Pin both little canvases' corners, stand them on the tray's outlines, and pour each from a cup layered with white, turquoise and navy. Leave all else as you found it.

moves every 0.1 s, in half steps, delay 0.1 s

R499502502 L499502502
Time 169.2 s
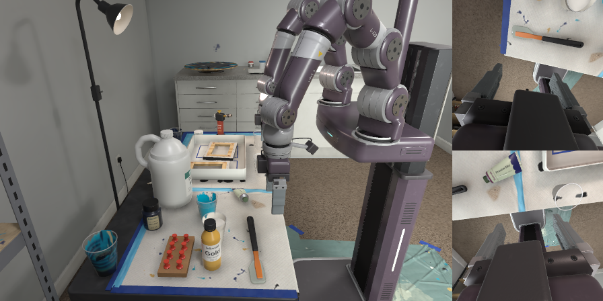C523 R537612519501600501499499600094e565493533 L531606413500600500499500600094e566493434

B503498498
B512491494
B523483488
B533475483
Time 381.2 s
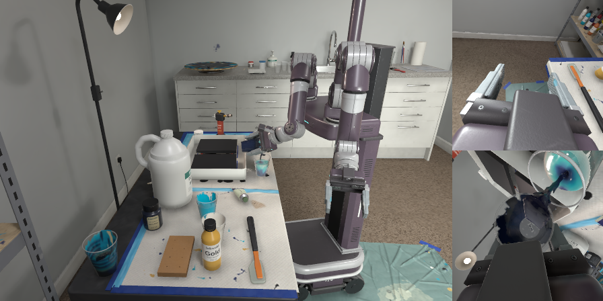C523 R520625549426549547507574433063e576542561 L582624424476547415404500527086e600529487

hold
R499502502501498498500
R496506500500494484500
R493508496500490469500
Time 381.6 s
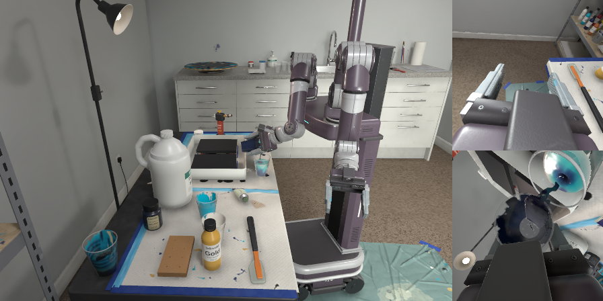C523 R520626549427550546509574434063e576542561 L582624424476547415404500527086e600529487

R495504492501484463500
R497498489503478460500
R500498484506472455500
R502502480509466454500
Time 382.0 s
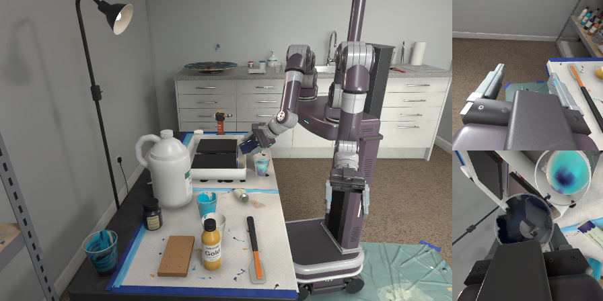C523 R519626546441572537544567441063e571533566 L582624424476547415404500527086e600529487

R507506476512458453500
R514510473516448454500
R520510470521436457500
R526510472528428461500
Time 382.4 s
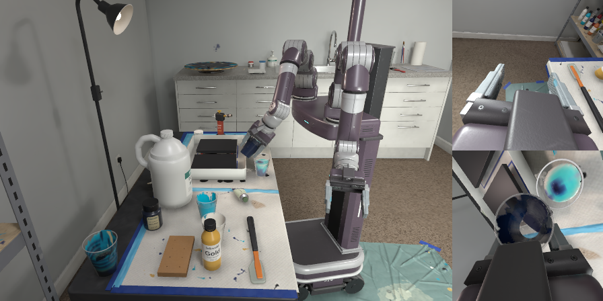C523 R521627540454584529578553468063e569530568 L582624424476547415404500527086e600529487

R536498475532420466500
R539488482534418471500
R531486491526440481500
R516492500517466491500
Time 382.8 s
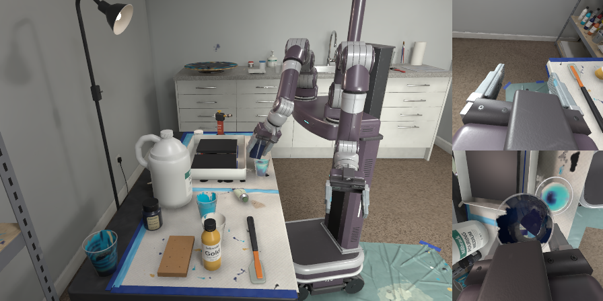C523 R529626535460588525590533529063e571528568 L582624424476547415404500527086e600529487

R502494504509480496500
R495496509508486498500
R484494518512482496500
R476490528515474495500
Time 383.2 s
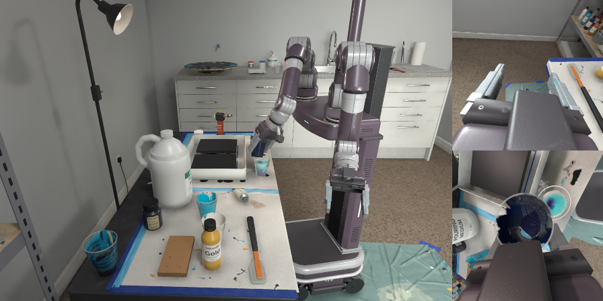C523 R529624536459587526585526546063e573527568 L582624424476547415404500527086e600529487

R460490543515470498500
R443494559515472498500
R434498567513480498500
R430502574507486500500
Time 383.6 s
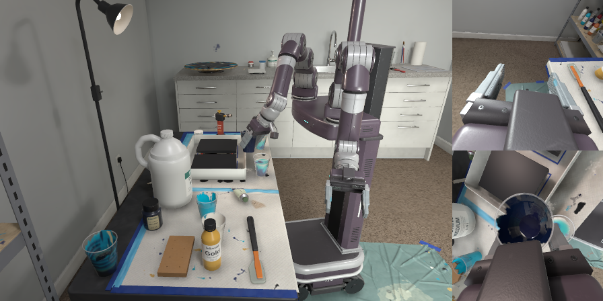C523 R517622548456586527573516567063e566523574 L582624424476547415404500527086e600529487

R427504578504488500500
R427504575504488500500
R428504576504490500500
R427504575504490500500
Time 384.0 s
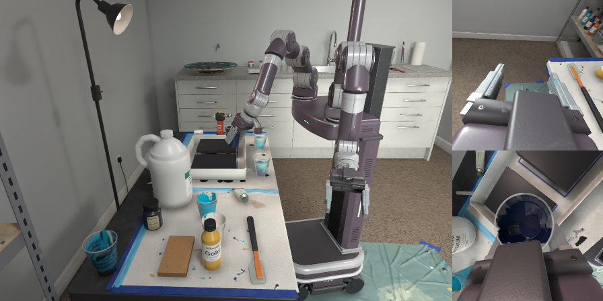C523 R501623565454585526566513574063e557521583 L582624424476547415404500527086e600529487

R426504577504490500500
R426506577503490502500
R427508575503488502500
R428510576506488501500
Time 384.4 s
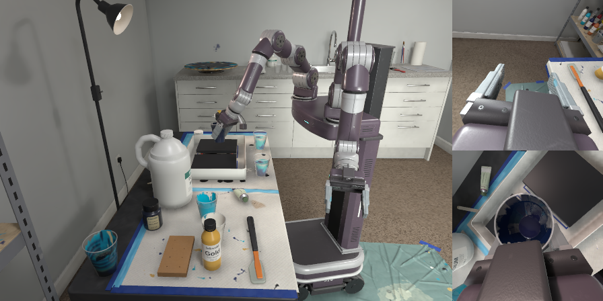C523 R484624581452584524559511580063e547521593 L582624424476547415404500527086e600529487

R428510576506490501500
R427512575503490502500
R427514575503490502500
R427516575503490502500
